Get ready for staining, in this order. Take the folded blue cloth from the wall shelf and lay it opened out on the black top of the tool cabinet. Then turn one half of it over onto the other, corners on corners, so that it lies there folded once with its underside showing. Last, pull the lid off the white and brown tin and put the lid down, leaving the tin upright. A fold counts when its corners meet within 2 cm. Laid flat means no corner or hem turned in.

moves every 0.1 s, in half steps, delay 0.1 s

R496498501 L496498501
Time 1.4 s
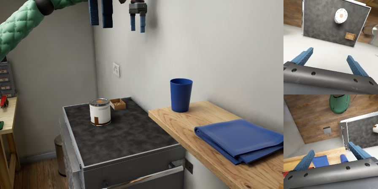C519 R477509402500600500461500592110e413482295 L497525561500600500461500592110e373490584

R497498500
R500498494501504499500
R507502483503510497500
R513506472504518496500
R521510460506526495500e494516481
R527514449507532493500e487520474
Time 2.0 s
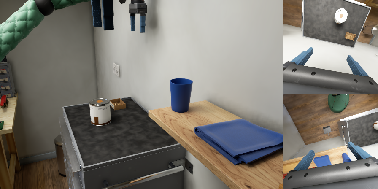C519 R479511397502600502469499595110e412485290 L497525561500600500461500592110e373490584

R530520438509538492500e486530467
R535528431510542491500e488542460
R539534427513546491500e487550455
R541540426515548492500e488554454
R544548423516550494500e490560453
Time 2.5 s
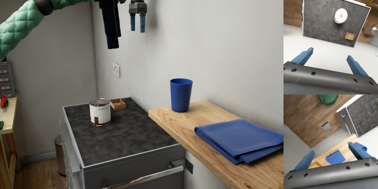C519 R489518380511599510504490599110e406498277 L497525560500600500461500592110e373490584

R542554427517550495500e491564454
R540558434517550495500e494566460
R540562440519550497500e498570462
R540566448519546497500e502572466
R536566459520542498500e507570472
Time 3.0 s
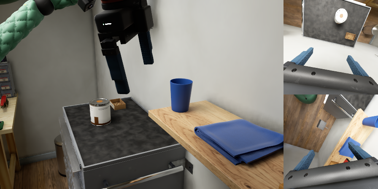C519 R501534362521596519546473585110e403518265 L497525561500600500461500592110e373490585

R534564469518540500500e510566478
R531560478517536501500
R525558486514532501500
R520552493514528501500
R517542498511522501500e519544494
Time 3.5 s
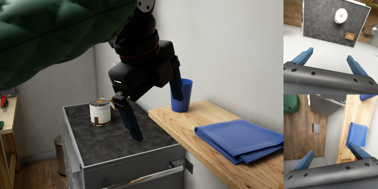C519 R510551356528593526570462560110e403534259 L497525560500600500461500592110e373490585

R513532499508516500500e521538497
R508524500507512499500e518530500
R504514502506508500500e514518501
R499506501503504500500e517514504
hold
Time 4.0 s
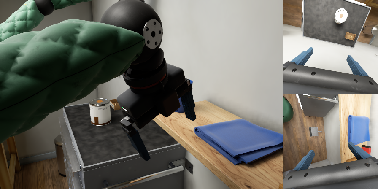C519 R514558355530591529577458549110e405540258 L497525561500600500461500592110e373490585

hold
hold
R497502500501500499500 L493504501500496500500
R500508500503502497485 L486514499500490500500
R504516499506502497500 L477528499500482500500
R507524499510502496470 L469538498500474500500
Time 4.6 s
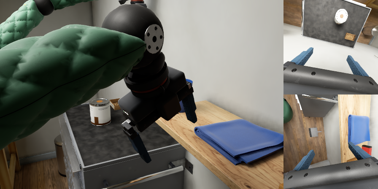C519 R515560355532590530577457547108e404541258 L496527560500600500457500590110e371491586

R510532499513504494500 L463550498499468499500
R511536498515504492486 L458558495499464499500e481506517
R513538496515504492500 L455562495500462500500e481504515
R516538497515504492487 L456562493500460500500e484506512
R518534500513506496500 L459562494500460500500e485510513
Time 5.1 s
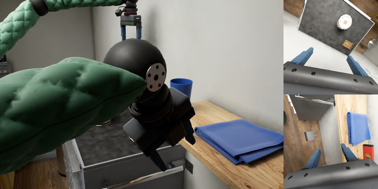C519 R518569355537584540576448539055e398540256 L486541559500600500432500573110e362491592

R521528503510506499491 L459562494500460500500e485508513
R524514508503504503500 L459562496499460501500e486508515
R526502514497504505494 L458562498497462500500e487520522
R523494517494504508500 L462554497499468499500e492524521
R521488514492504510500 L468544497500472500500e499530523
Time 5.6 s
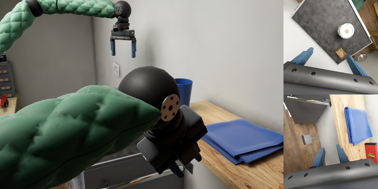C519 R525574356537583542578448534038e407548257 L477558558500600500411500545110e355494598

R516486512492504510494 L470538497500474500500e503536524
R518486511491504508500e616670549 L470540497500474500500e502536523
R519486512490504509500e621670566 L470540497500474500500e499522514
R523484517488504511494e627646582 L466542495500472500500e497512508
R527482521486504515500e629616599 L463552495500468500500e496518514
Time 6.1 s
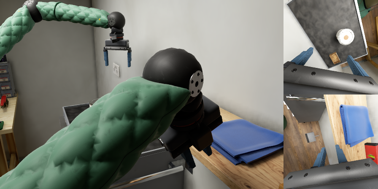C519 R531571359531589534584457534026e430580268 L470569556500600500403500523110e351500603

R531482526483504518500e627584606 L456560496500464500500e497542527
R537484529479504519500e619550608 L456562496497462500500
R541486528475504520500e606522603 L456562496497462500500
R534488523478504517500e578486575 L463550495500468500500e501528516
R526492514484502515500e549456542 L469538493500476500500e506540519
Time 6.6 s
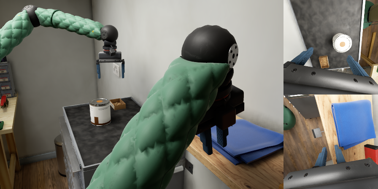C519 R541569365517597519590477536026e456590290 L461585555500600500400500491110e347507609

R521494508484502512500e530440521 L471534494500482500500e506544519
R521494508485502511500e526434520 L472530496500484500500
R521494511487502512500e526434523 L469544498500482500500
R522494513487502512500e527432527 L462556497500480500500e507512502
R519496512488502511500e524440527 L456562496499480499500e496554522
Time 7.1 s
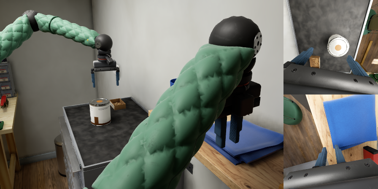C519 R548569368505600506593494537026e461572293 L453596554500600500404500473110e344514613

R514494509491502505500e520456522 L455556495499482499500e496568528
R505494506494500503500e512478516 L460550498500484500500
Re512492513 L473532497500490500500
R497496497500500500500 L486514496e511508501
R497498497e509500510 Le514508498
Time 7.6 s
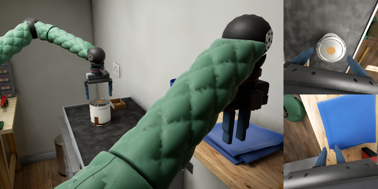C519 R551568369500600499593500536026e462566295 L445608553500600500408500461110e340522618

hold
hold
hold
hold
L496498501
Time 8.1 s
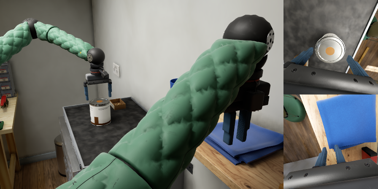C519 R551569369500600500593500536026e462566295 L445608553500600500408500461110e340523618

R497496500
hold
R496494501 L496496501
R494492503 L494496503
hold
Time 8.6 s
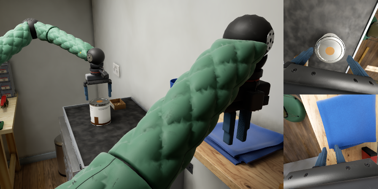C519 R551568369500600500593500536026e462565295 L445608552500600500408500461110e340523618

hold
R496496501
hold
L497500500
L499504499
L500508500
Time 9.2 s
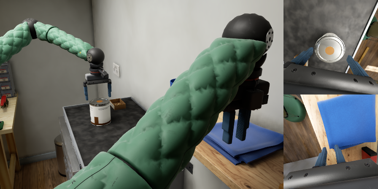C519 R550568369500600500593500536026e462565295 L445609552500600500408500461110e340523618

L501510501
L500510500
L500510500
L500510500
L500510500
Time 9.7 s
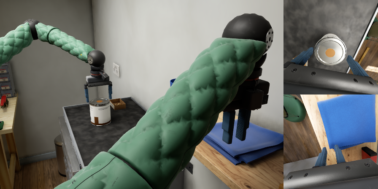C519 R551568369500600500593500536026e462565295 L446612552500600500408500461110e341525618

L497510500
L497508500
L496508501
L497510503
L497510503
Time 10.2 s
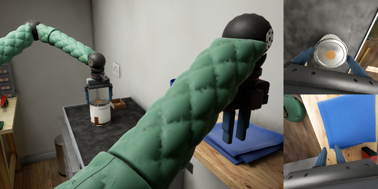C519 R550568369500600500593500536026e462565295 L446615552500600500408500461110e342526618

L497510500
L497510500e520502495
L497510500e516498497
L497508500
L496510501
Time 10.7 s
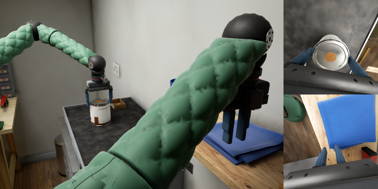C519 R551568369500600500593500536026e462565295 L446618552500600500408500461110e343526618

L497510503
L497510503
hold
hold
hold
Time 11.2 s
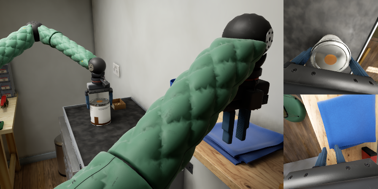C519 R551568369500600500593500536026e462565295 L446620552500600500408500461110e344527618

L497498500500500500460
L496498501500500500460
L497498503500500500460
L497498503500500500460
L499498501500500500490
L497498500500500500490
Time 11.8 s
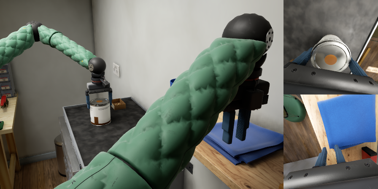C519 R550568369500600500593500536026e462565295 L446620552500600500408500461105e344527618

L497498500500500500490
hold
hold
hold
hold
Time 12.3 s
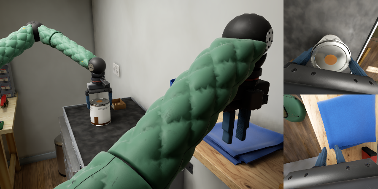C519 R551568369500600500593500536026e462565295 L446620552500600500408500461105e344527618

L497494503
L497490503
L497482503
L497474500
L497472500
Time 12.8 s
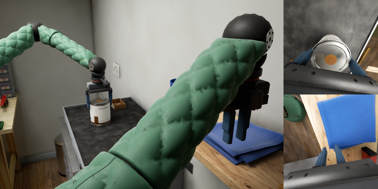C519 R551568369500600500593500536026e462565295 L446618552499600500408499461105e343527618

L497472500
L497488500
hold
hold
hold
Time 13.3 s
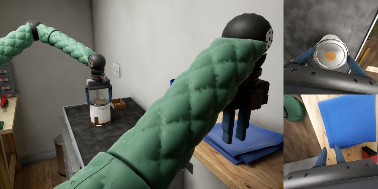C519 R551568369500600500593500536026e462565295 L446616552500600500408500461106e343526618

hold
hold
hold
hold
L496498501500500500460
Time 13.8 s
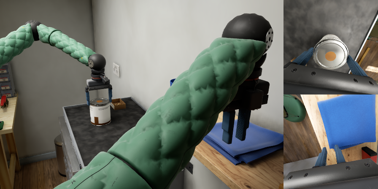C519 R550568369500600500593500536026e462565295 L446616552500600500408500461105e343526618

L496498501500500500505
hold
hold
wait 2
L499500501
L499502501
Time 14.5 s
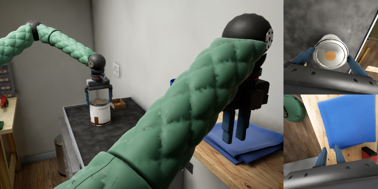C519 R550568369500600500593500536026e462565295 L446616552500600500408500461110e343526618

L497510503
L496518501
L496518501
L496514501e514520504
hold
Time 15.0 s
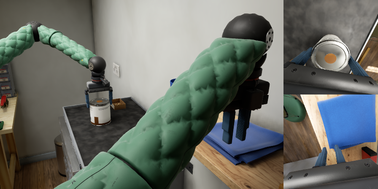C519 R551568369500600500593500536026e462565295 L446620552500600500408500461110e344528619

L496502501
hold
hold
L499498501499500499460
L499498501499500499460
L496498501500498500460
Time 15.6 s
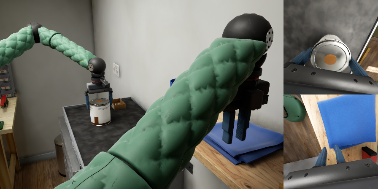C519 R551568369500600500593500536026e462565295 L446620552500600500408500461110e343529619

L496498501500500500460
L496498501500500500490
L497498500500500500490
L497498500500500500490
hold
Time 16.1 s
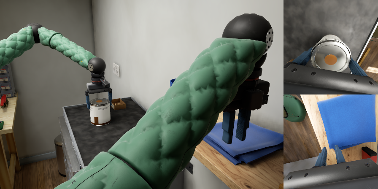C519 R550568369500600500593500536026e462565295 L446620552500600500408500461105e343529619

hold
hold
hold
L497494503
L497490503
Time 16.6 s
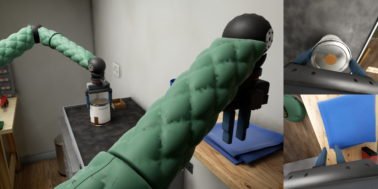C519 R551568369500600500593500536026e462565295 L446620552500600500408500461105e343529619

L499482501
L497474500
L497472500
L496472501
hold
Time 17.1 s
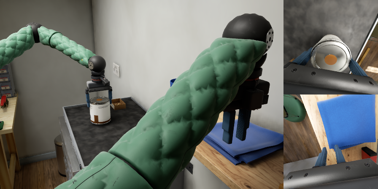C519 R551568369500600500593500536026e462565295 L446617552500600500408500461105e342528619

hold
hold
L497492500
L496492501
L492490510
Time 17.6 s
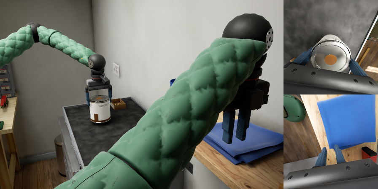C519 R551568369500600500593500536026e462565295 L446616552500600500408500461105e342528619

L489490521
L484490533
L479492540e481510506
L480496537e483506505
L484502527
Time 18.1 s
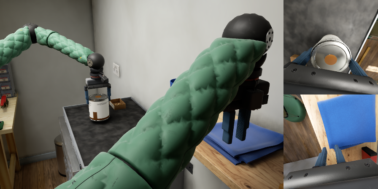C519 R550568369500600500593500536026e462565295 L443616559500600500408500461105e335530621

L491510516
L495514507
L497514500
L497510500
L497504500
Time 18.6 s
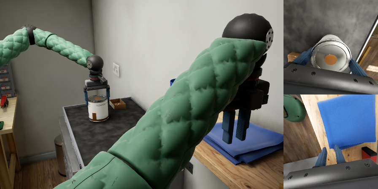C519 R551568369500600500593500536026e462565295 L442620562500600500408500461105e334533622

L496500501
hold
hold
hold
R496504501e508494509
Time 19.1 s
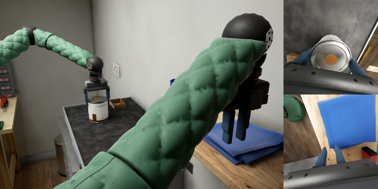C519 R550568369500600500593500536026e462565295 L441620562500600500408500461105e334533622

R496512501e504492504
R493520501e500492500
R493526501
R493526501500502500500
R494522503
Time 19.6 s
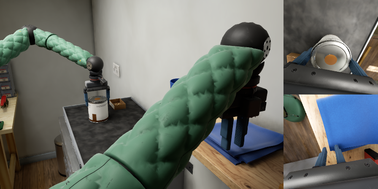C519 R550573369500600500593500536026e460565292 L441620562500600500408500461105e334532622

R497514503
R497506503
hold
R496498501
hold
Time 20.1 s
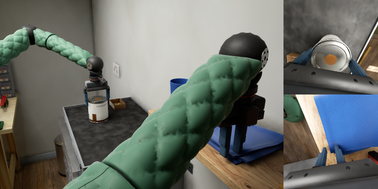C519 R550577369500600500594500535026e460566292 L441620562500600500408500461105e334532622

R496498501500500500497
hold
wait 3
R499498501
R499500501
hold
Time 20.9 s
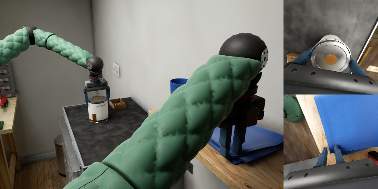C519 R550577369500600500594500535023e460566292 L441620562500600500408500461105e334532622

R496498501
hold
hold
R496498501500500500477
hold
hold
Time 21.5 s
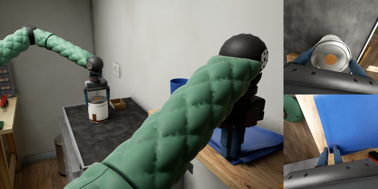C519 R550577369500600500594500535002e459566292 L441620562500600500408500461105e334532622

hold
hold
hold
R497500500
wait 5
L497494500
hold
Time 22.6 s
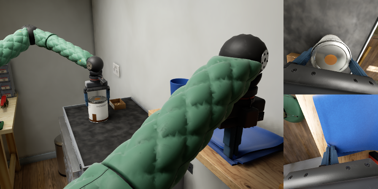C519 R550577369500600500594500535002e459566292 L441620562500600500408500461105e334532622

hold
hold
L497492500
hold
hold
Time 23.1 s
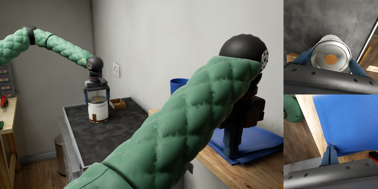C519 R550577369500600500594500535002e459566292 L441620562500600500408500461105e334532622

hold
R497494503 L497498500500500500510
R497486503
R498476504
R498466507
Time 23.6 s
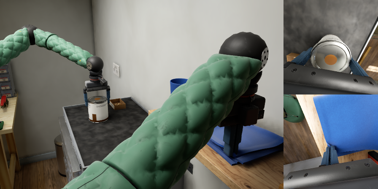C519 R550575369500600500594500535002e460565292 L442620562500600500408500461110e335532622

R498452510e517474522
R498438510e513450521
R497422511e512436522 L496500504
R495414512500504500500e513432526 L496502504
R496408514500506500500e514426530 L497494503
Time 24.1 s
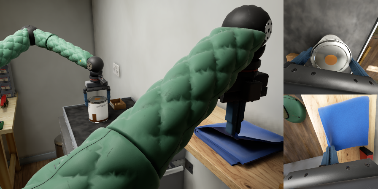C519 R550560372500600500594500534002e461553295 L441621562500600500408500461110e334533622

R496406514499506499500e510418532 L497482500
R496400514499506499500e504408534 L497466500
R495392515501508499500e502402538 L497456500
R493390517501508499500e499402541 L496448498497498497500
R492394518499510499500e495398545 L496442493495498497500
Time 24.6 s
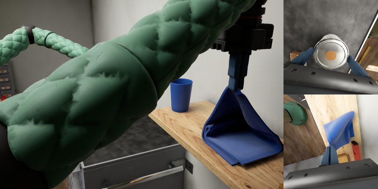C519 R550535375500600500596500529002e460530301 L442612562501600499408500461110e332530622

R488402516499512499500e491402543 L495446483489498494500
R481408517500514500500e485410540 L496448474486496491489
R469422517500518500500e480420531 L495454464479494486500
R457438518500524500500e481440520 L497460457474492483483
R442458517500528500500e484468506 L495468453470492481500
